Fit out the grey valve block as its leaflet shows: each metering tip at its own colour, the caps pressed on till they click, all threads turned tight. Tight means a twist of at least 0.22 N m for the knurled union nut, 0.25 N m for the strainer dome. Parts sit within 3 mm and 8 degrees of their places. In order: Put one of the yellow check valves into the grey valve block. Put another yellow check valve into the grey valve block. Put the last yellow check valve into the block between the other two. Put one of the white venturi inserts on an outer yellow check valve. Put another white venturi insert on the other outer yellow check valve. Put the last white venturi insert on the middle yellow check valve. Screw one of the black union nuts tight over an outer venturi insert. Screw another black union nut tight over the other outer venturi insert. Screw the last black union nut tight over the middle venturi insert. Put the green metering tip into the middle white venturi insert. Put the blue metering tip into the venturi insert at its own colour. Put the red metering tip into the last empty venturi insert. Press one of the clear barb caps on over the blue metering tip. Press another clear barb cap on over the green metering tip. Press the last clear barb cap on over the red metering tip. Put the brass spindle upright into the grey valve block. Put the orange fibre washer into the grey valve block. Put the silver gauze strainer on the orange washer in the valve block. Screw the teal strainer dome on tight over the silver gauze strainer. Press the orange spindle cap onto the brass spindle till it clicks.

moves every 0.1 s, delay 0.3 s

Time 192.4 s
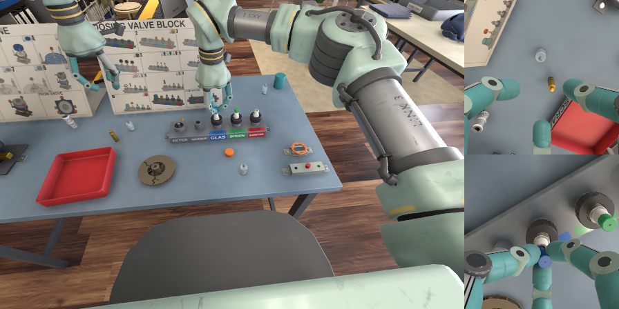C552 R486595369500600500560500420007t500490644i512507647m490506644e545535329 L409576371500600500593500463045t500531647i526484646m474485647e401520301 E494552

Rt499505498i493496496m508495496
Rt499505498
Rt499505498
Rt499506497
hold
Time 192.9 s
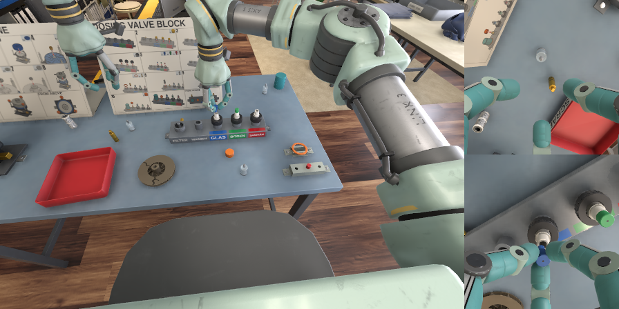C552 R486593368500600500560500420008t500489645i511506647m489505645e545534328 L410576371500600500593500463045t500531647i526484646m474485647e401519300 E494552

hold
R502501498
R502503498
R502506499
R502507499
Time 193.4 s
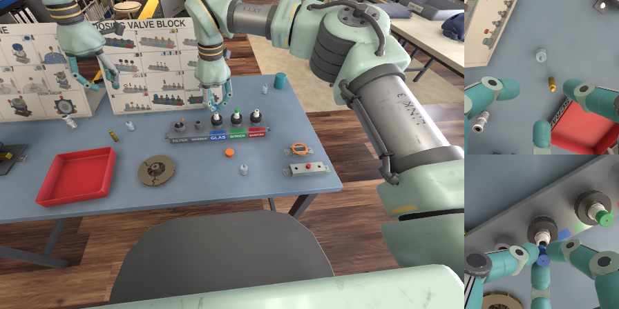C552 R486593368500600500560500420008t500489645i512507647m489505645e545533328 L410576371500600500593500463045t500531647i526484646m474485647e401519300 E494552

R502508499
R501508499
R501507499
R501506499
hold
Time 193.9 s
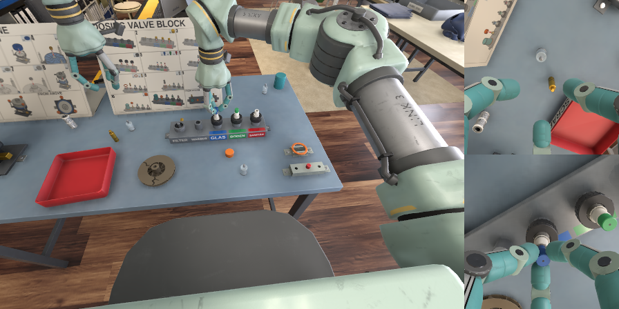C552 R486596368500600500560500420008t500489645i512507647m489505645e545535329 L410576371500600500593500463045t500531647i526484646m474485647e401519300 E494552

hold
hold
Rt499504498i495497498m506497497 L502508498t500495500i497502500m504502500
R502499499t500501499i498499499m502499499 L502518499i496503500m505503500
R502498499t500499500i501500500m499500500 L501533499t500494500
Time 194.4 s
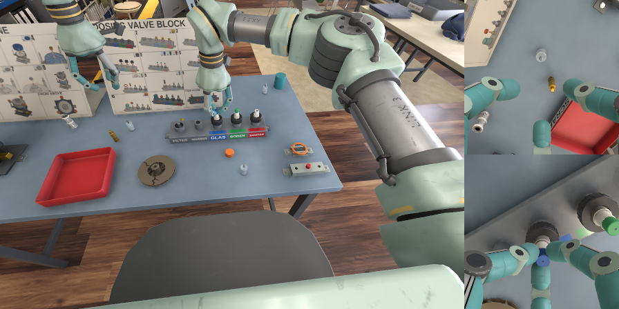C552 R486598368500600500560500420008t500489645i511507646m489505645e545536329 L410576371500600500593500463045t500531647i526484646m474485647e401519300 E494552

R501497499t500498500i502501500m498501500 L501544499t500499500i499501500m501500500
R501491499t500497500i503502500m497502500 L501551498t500494498i493504498m507504497
R503484497t500496500i504502500m497502500 L501550498t500499500i498502500m502501500
R511474492 L501541498t500495498i495503498m506503498
R523468485t500497501i503502500m498502501 L501530498t500501501i501499501m498499501
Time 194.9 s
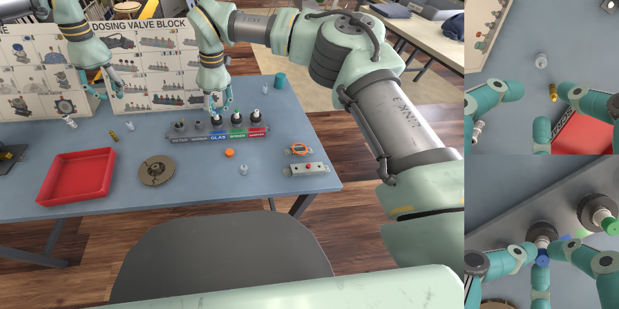C552 R486597368500600500560500420012t500487645i513507647m487506645e545536329 L410586371500600500593500463034t500525647i522487646m478487647e399524301 E494552

R538470477t500497501m498502501 L502517498i501499501
R550477470 L502508498
R558487465 Lt500501500
R562494463t500499500m499501500
R562500462e568505487
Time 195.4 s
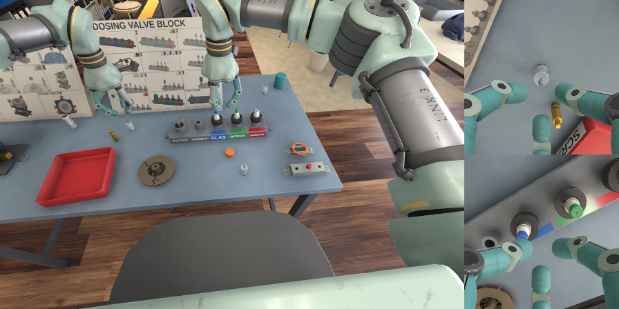C552 R493588364500600500560500420022t500481646i517510647m484509646e553530328 L410600371500600500593500463029t500523647i520488646m480489646e396532302 E494552

R562504462
R562507462
R562510463
R562512463
R561514463
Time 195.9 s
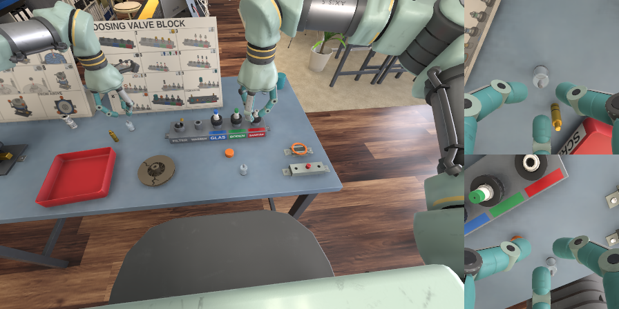C552 R516587351500600501560501420024t500480646i517510647m483510646e579529324 L409601371500600500593500463030t500523646i520488647m480488646e395533302 E494552

R560517463
R558520464
R552523467
R545524472
R533523479
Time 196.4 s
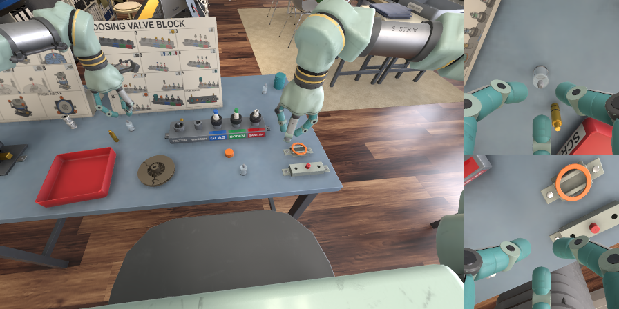C552 R540593337500600500560501420024t500480646i517510647m483510646e604533313 L409601371500600500593500463030t500523646i520488647m480488646e395533302 E494552

R521520486
R511513492
hold
hold
hold
